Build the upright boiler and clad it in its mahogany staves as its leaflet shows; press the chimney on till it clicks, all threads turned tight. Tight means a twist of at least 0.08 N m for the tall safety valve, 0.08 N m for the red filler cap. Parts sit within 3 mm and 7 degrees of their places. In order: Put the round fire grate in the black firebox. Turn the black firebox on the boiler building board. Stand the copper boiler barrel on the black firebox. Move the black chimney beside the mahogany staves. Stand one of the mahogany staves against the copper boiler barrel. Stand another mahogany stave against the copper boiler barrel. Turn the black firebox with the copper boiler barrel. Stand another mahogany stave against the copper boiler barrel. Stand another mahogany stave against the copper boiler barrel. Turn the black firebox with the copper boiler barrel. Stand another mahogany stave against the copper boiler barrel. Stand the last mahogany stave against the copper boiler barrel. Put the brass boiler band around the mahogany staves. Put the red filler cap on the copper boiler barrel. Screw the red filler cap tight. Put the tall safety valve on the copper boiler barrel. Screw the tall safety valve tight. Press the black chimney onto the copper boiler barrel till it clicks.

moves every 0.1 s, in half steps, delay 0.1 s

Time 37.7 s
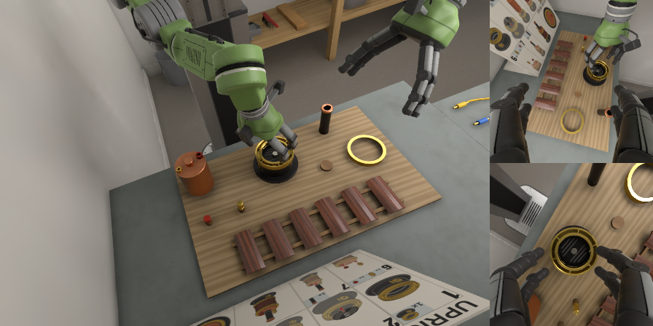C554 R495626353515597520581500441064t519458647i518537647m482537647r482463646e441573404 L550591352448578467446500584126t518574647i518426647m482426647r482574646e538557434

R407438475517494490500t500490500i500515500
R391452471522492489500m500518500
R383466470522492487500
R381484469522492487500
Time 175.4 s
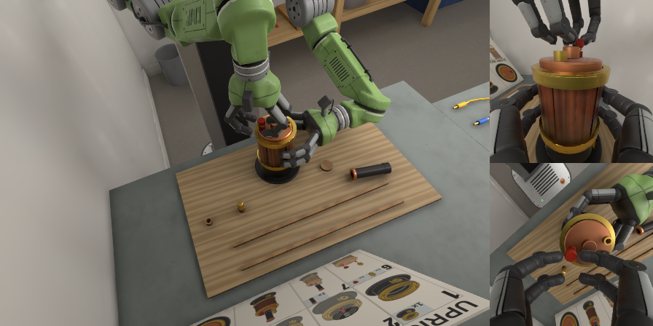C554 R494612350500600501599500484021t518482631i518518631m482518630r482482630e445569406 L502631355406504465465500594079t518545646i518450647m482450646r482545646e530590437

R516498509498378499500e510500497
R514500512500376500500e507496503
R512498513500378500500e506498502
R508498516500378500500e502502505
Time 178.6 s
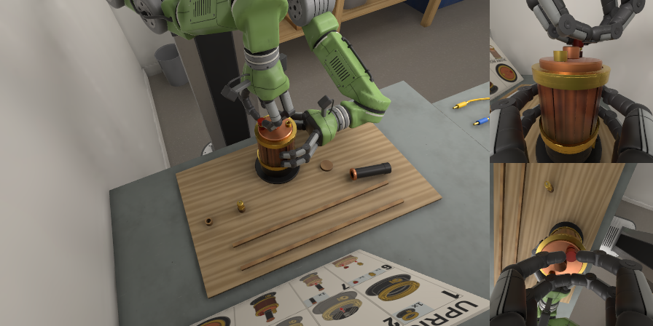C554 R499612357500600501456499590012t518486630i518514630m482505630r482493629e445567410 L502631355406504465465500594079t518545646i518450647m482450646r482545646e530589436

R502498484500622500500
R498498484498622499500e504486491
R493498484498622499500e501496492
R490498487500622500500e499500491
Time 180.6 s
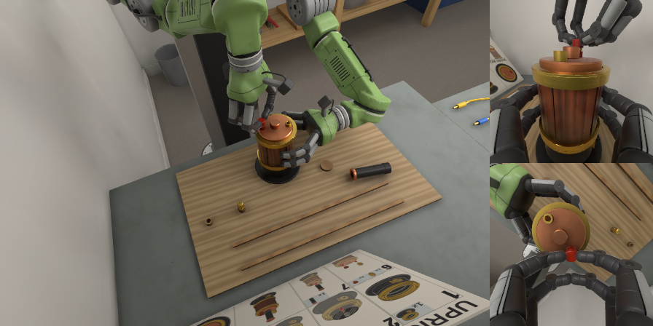C554 R491612357500600500440500420012t518486631i518514630m482505630r482493630e440568412 L502631355406504465465500594079t518545646i518450647m482450646r482545646e530589436

R507500509500572500500e504492501
R504500506500540500500e503500497
hold
hold
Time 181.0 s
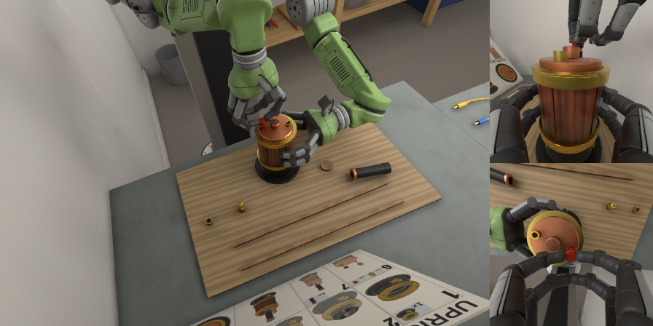C554 R493612359499600500412500453012t518486631i518514630m482505630r482493630e441566413 L502631355406504465465500594079t518545646i518450647m482450646r482545646e530590436

hold
Rt500502499i500496499m500497499r500503499
Rt500499500i500499500m500499500r500501500
Ri500501500m500501500r500499500
Rt500498500i500502500m500502500r500498500
Ri500502499m500502499r500498499
Rt500497500i500503500m500503500r500497500
Rt500496500i500506500m500510500r500491500
Rt500498499i500504500m500510500
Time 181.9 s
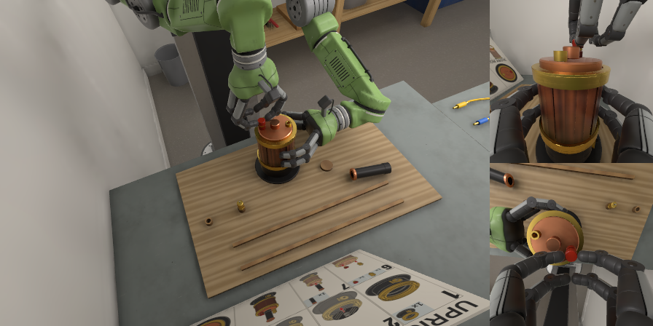C554 R493612359500600500412500453019t518483631i518517630m482508630r482490630e441566413 L502631355406504465465500594079t518545646i518450647m482450646r482545646e530590436

Rt500499500i500501500m500508500
Rt500501500i500498500
R496498500500488500500
R494498500500466500500m500501500
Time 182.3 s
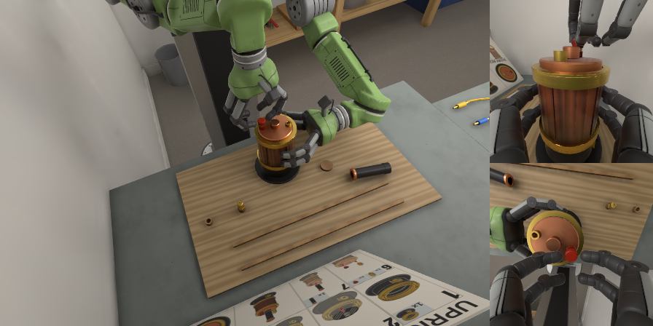C554 R493612359500600500412500453023t518481631i518520630m482517630r482483630e441566413 L502631355406504465465500594079t518545646i518450647m482450646r482545646e530590436

R491498494500434500500
R489498491500404500500
R488498487500386500500
R491498485500378500500
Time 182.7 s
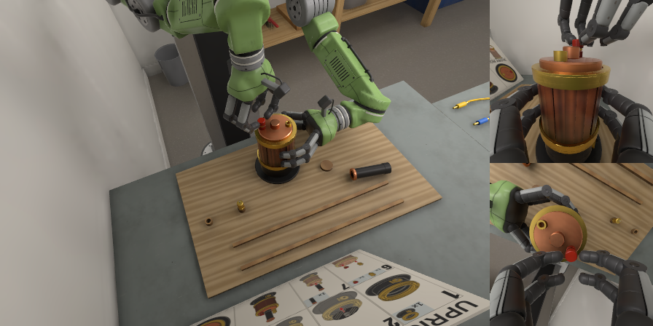C554 R491612357499600500448500415021t518482631i518518630m482518631r482482630e441569412 L502631355406504465465500594079t518545646i518450647m482450646r482545646e530590436

R496498483500378500500e506506485
R500500483500378500500e507498488
R502498484500378500500e508496486
R505498487500378500500e510500487
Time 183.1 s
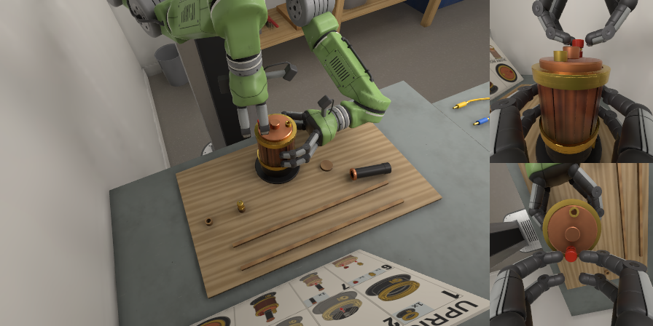C554 R491612353499600500531500405021t518482631i518518630m482518631r482482630e442570409 L502631355406504465465500594079t518545646i518450647m482450646r482545646e530590436

R509498489500376500500
R515498491501378498500e512502487
R516500493501378498500e512500487 Le501494496
R516500498498378499500e511500494
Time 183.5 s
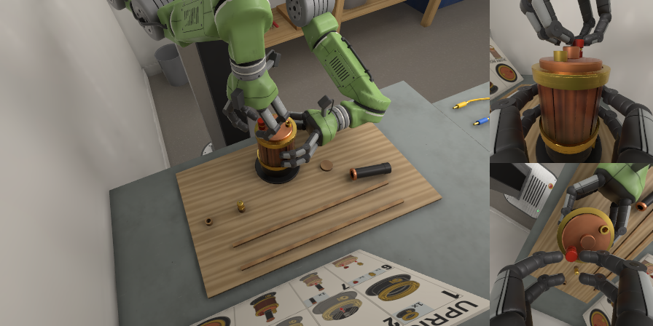C554 R493612351500600500593500463021t518482631i518518630m482518631r482482630e445570407 L502631355406504465465500594079t518545646i518450647m482450646r482545646e530589436

R516498502498378499500e510500496
R517498507500378500500e510500496
R515498510500376500500
R512498513500376500500e506502502
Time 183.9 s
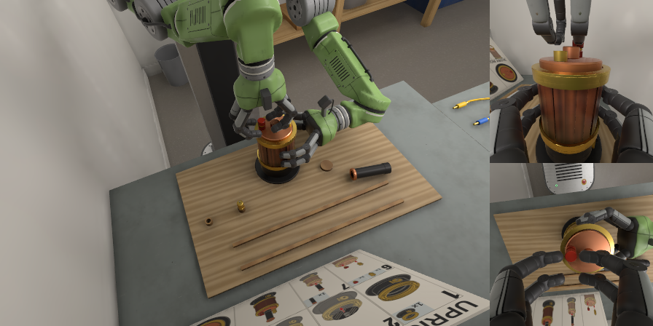C554 R496612351500600500593500537021t518482631i518518630m482518631r482482630e446570406 L502631355406504465465500594079t518545646i518450647m482450646r482545646e530589436

R508498516500378500500e502498505
R508498518500378500500e501496509
R503500520500378500500e499500508 Le499504502
R499498519500378500500e496500511
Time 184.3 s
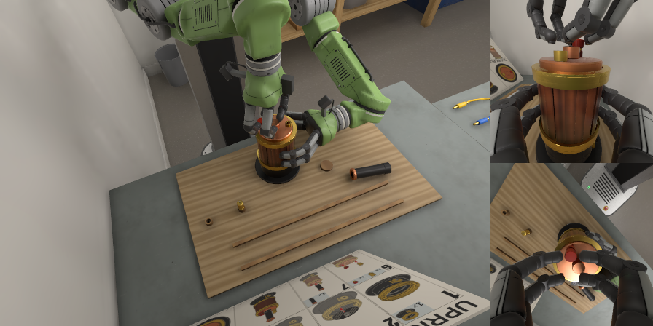C554 R499612354500600500520500598021t518482631i518518630m482518631r482482630e447570407 L502631355406504465465500594079t518545646i518450647m482450646r482545646e530589436

R494500519500376500500e494502510
R491498518501378498500e492500510 Li500548489r500453486
R487500516500378500500e489500511
R485498516500378500500e489502511
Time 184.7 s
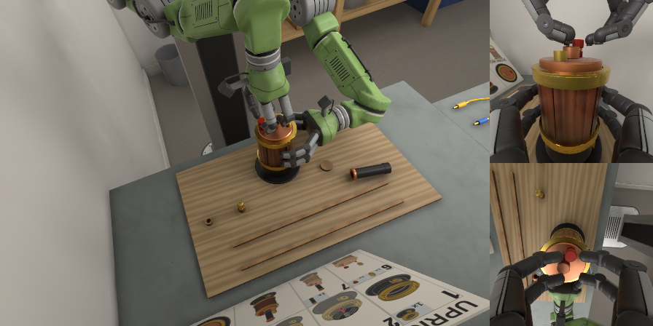C554 R498612357500600501438500579021t518482631i518518630m482518631r482482630e445570410 L502631355406504465465500594079t518545646i518450647m482450646r482545646e530589436

R485498511500390500500e491506507
R486498507500414500500
R490500504500446500500
R495500502500474500500
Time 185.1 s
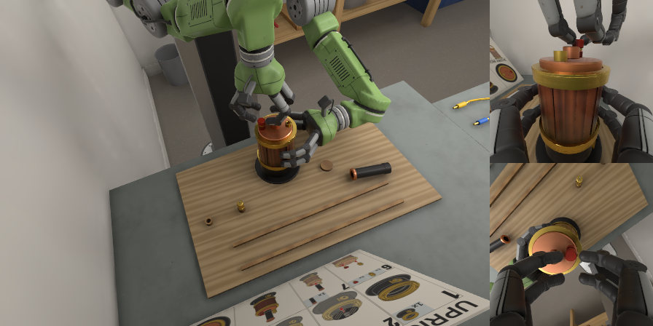C554 R496612359500600500403500525021t518482631i518518630m482518631r482482630e443571411 L502631355406504465465500594079t518545646i518450647m482450646r482545646e530589436

hold
hold
hold
R499498502t500505500i500495500m500495500r500505500
hold
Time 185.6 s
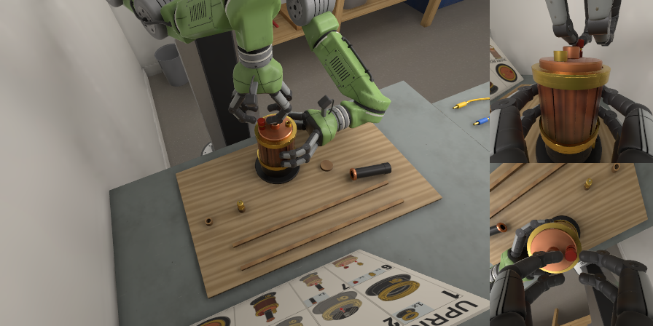C554 R495612359500600500401500513021t518482631i518518630m482518631r482482630e443572411 L502631355406504465465500594079t518545646i518450647m482450646r482545646e530589436

R500498500i500495500m500495500
Rt500498500i500501500m500495500r500505500
Rm500495500r500505500
Ri500500499m500495500
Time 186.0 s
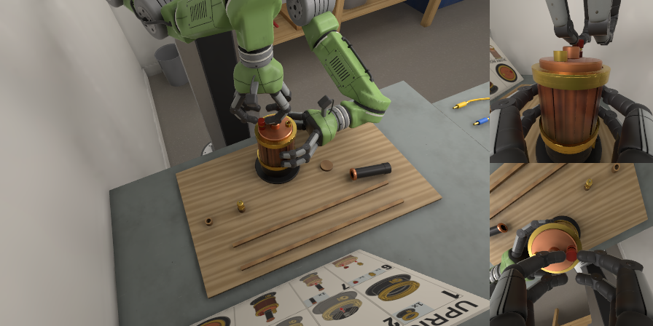C554 R495612359500600500401500514014t518485631i518516631m482513631r482487630e444572411 L502631355406504465465500594079t518545646i518450647m482450646r482545646e530589436

Rm500495500r500505500
R499498502501504498500m500495500r500505500
R501498503501524498500t500502500m500498500r500502500
R504498500500550500500t500504499i500496499m500498498r500502498
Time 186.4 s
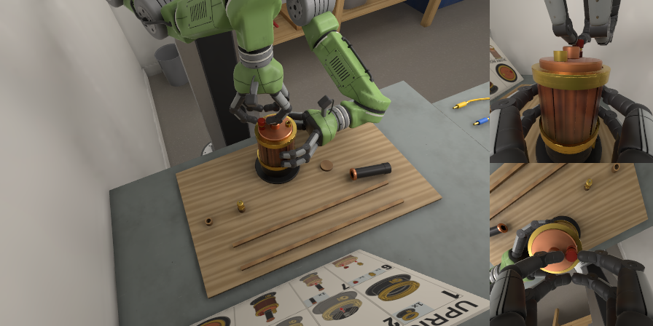C554 R496612359500600501401500516017t518483631i518516630m482507631r482493631e443571411 L502631355406504465465500594079t518545646i518450647m482450646r482545646e530589436

R510500497500580500500t500506498i500493498m500495497r500504497
R513498494500602500500i500494498m500495497r500505497
R512500492500614500500
R509500489498616499500i500495498m500495498
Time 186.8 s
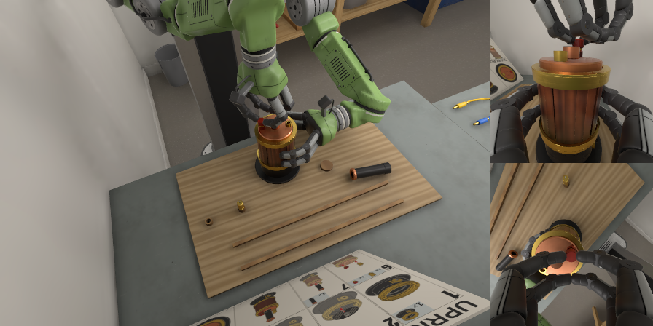C554 R498612358500600501428500569012t518487630i518514630m482506630r482494630e445567410 L502631355406504465465500594079t518545646i518450647m482450646r482545646e530589436

R508498486498616499500
R504498484500616500500
R500500485500616500500e507490488
R497500486500616500500e504496489
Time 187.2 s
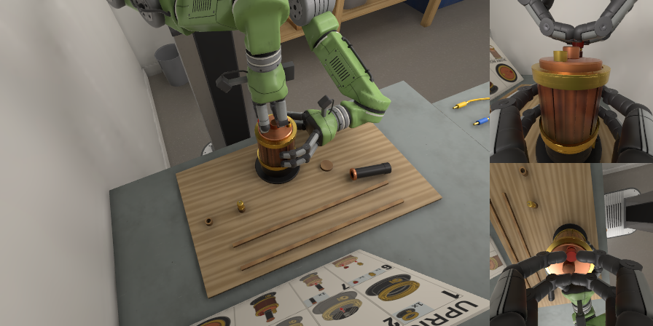C554 R499612355500600500502500600012t518487630i518514630m482506630r482494630e446563408 L502631355406504465465500594079t518545646i518450647m482450646r482545646e530589436

R493500486500618500500e502500490
R491498485500618500500e499496491
R487500488498618499500e498500495
R484500491498616499500e495504496
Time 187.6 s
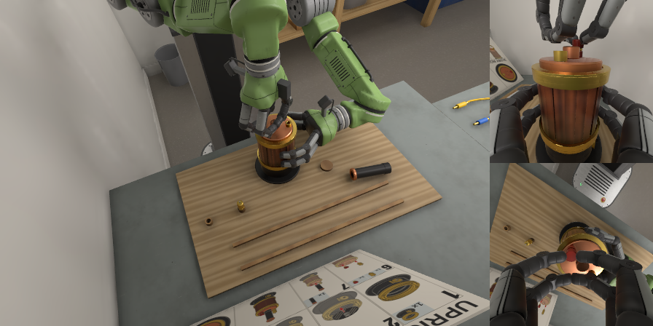C554 R498612351500600500576500565012t518486630i518514630m482506630r482494630e446562407 L502631355406504465465500594079t518545646i518450647m482450646r482545646e530589436

R483500495500616500500e494508498
R481500499500618500500e494506500
R481502503500616500500e492508503
R482502508500618500500e491512507 Le501500498
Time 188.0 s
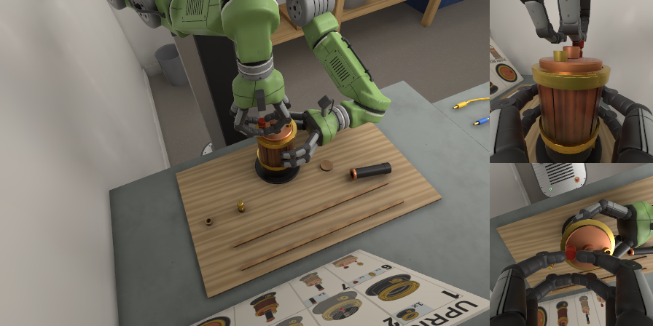C554 R494611350500600500599500488011t518486630i518513629m482506630r482494630e444563408 L502631355406504465465500594079t518545646i518450647m482450646r482545646e530590436

R482504512500618500500e491512507
R486504514500612500500e490514509 Le501498498
R490504513500594500500e493514506 Le501496498
R495504513500570500500e496514505 Le501496498
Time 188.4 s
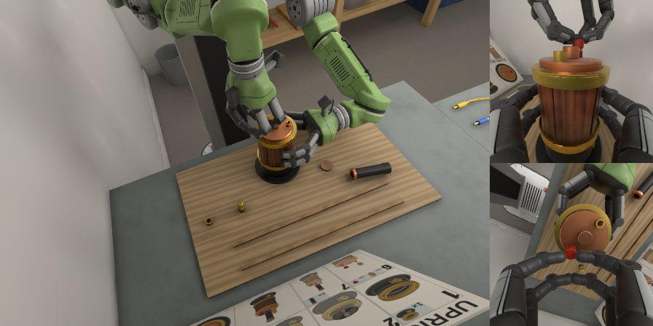C554 R491611352500600500560500420011t518486630i518513630m482506630r482494630e442565409 L502631355406504465465500594079t518545646i518450647m482450646r482545646e530589436

R497504507500538500500e499506502
Re503502499
hold
hold
